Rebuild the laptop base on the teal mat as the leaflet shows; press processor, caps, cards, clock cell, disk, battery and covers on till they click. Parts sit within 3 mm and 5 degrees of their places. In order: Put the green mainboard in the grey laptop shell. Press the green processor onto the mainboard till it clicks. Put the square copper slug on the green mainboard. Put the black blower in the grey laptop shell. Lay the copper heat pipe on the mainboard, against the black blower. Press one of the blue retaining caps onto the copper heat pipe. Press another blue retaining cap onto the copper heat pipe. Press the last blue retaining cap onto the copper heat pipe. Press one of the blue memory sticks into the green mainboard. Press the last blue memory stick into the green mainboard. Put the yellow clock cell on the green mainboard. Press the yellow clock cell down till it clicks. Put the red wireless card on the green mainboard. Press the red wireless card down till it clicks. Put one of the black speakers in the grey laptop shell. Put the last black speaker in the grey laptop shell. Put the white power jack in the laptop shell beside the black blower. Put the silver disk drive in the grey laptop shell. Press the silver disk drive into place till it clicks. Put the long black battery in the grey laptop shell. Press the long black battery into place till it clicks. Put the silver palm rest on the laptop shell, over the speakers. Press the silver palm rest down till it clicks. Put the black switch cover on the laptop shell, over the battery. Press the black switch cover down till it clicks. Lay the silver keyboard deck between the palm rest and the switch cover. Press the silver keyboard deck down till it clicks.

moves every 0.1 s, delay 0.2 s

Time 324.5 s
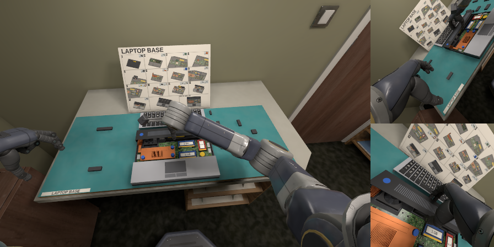C550 R487631352500600499491500600047t515514624i524576626m506576625r490542557l478541551e562604305 L403596300500600500466500406080t514501625i524406626m507405625r490460566l479461560e382592216

R502501499500499502500
R501501498500500502500
R501501497500501502500
R501500497
R501500497
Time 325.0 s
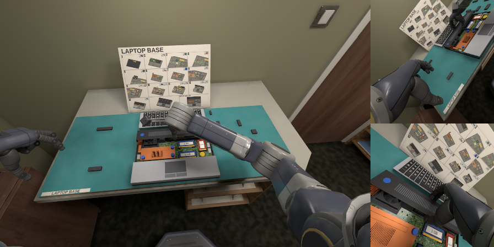C550 R488632352497600499490500600047t515514624i524576626m506576625r490542557l478541551e564606304 L403596300500600500466500406080t514501625i524406626m507405625r490460566l479461560e382592216

hold
hold
R501501498
R501502498
Rt500507500i499494499m500495499
hold
